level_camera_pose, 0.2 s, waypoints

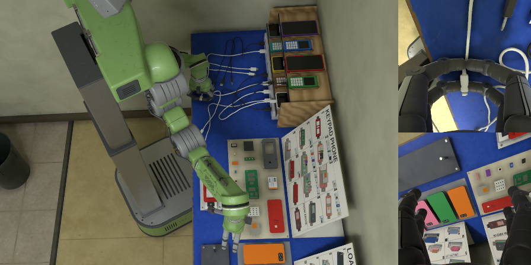R 25 1520 428, 0 100 0, 29 0 96, 126, tips 18 -74 147, 18 74 147, -18 74 147, -18 -74 147. L -98 1725 1082, 0 100 1, 98 0 -18, 0, tips 18 8 131, 18 -5 131, -18 -11 130, -18 11 129. Base. Camera 2527, -6 88 46, 100 6 0
R506880357500600500529500596126t500500500i500500500m500500500r500500500 L475931521500600501598500482000t500500500i500500500m500500500r500500500 B500500500

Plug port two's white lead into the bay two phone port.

R506880357500600500528500596126 L475932520500600500598500482022t500511500i500487499m500491501r500508501
